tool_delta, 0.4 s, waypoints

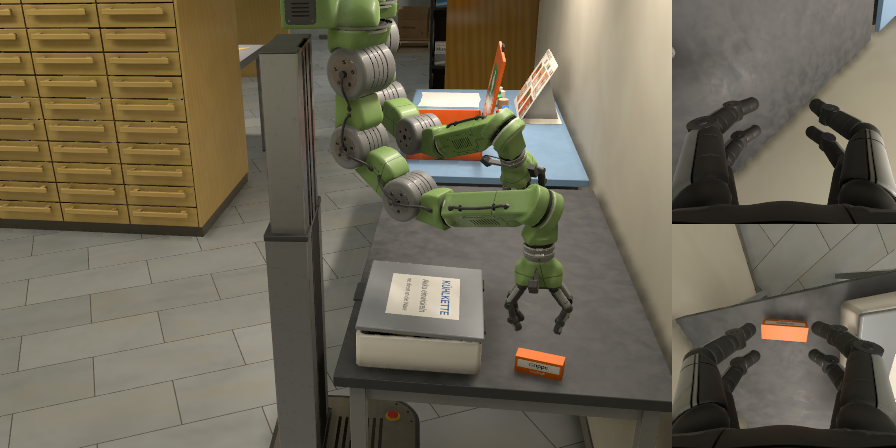R 391 792 1288, 7 100 -1, -94 7 35, 61, tips 18 -39 146, 18 39 146, -18 38 146, -18 -38 146. L 447 664 1650, 38 82 43, 54 -57 62, 56, tips 18 36 147, 18 -36 146, -18 -36 146, -18 36 146. Base. Camera 939, -1 40 92, 100 3 0

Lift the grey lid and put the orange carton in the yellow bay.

R487497496498503567486t500504500i500495500m500495500r500505500 L500500500500500500501t500500500i500500500m500500500r500500500 B500500500
